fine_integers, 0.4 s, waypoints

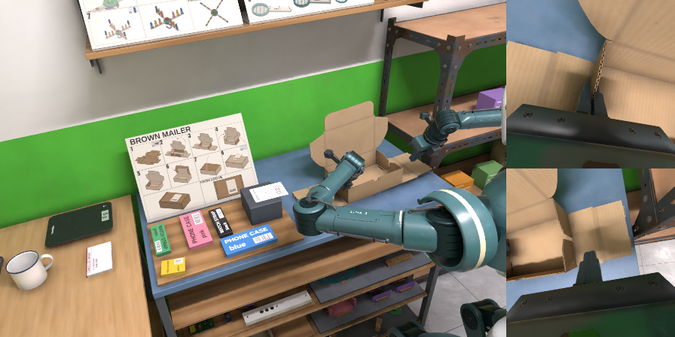R 526 -41 881, 48 9 -87, 14 -99 -3, 0. L 569 245 799, 56 2 -83, 13 -99 7, 2. Base. Camera -456 748 1630, 82 -17 -54, -26 -96 -8
52608,-4093,88055,-29746,-1925,-7638,0,56858,24466,79866,29702,2322,9179,239,0,0,0

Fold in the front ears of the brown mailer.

49685,-10147,81717,-27827,-1757,-12272,31,56797,24883,79627,28373,2977,8800,7,-9,4,2
